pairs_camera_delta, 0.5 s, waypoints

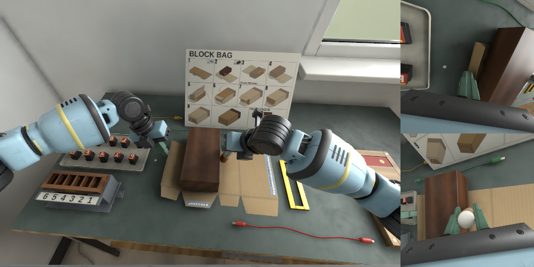R 97 50 596, -30 22 93, 95 14 28, 27. L -123 62 622, 34 65 68, 94 -16 -31, 0. Base. Head 0 49. Camera 563, 0 -66 -75

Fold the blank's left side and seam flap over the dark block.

R: position x=+0 y=+0 z=-1 rotation rx=+0.0 ry=+0.1 rz=+0.5 grip=-26 | L: position x=+45 y=-17 z=-25 rotation rx=-0.1 ry=+0.6 rz=+0.7
